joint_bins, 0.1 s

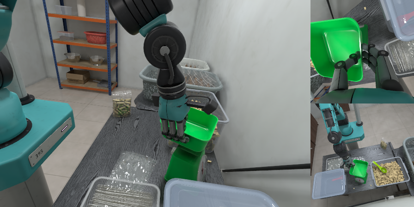R joints 1 28 115 -6 19 118, 512 24 964, 29 10 -95, -40 -89 -22, 0, tips 0 -8 121, 19 4 122, 0 4 123, -19 4 123. Camera 452 -306 1216, -3 89 -46, 99 9 10

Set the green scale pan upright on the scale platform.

129 130 125 127 129 128 1 128 128 128 128 128 128 128 128 128 128 128 128
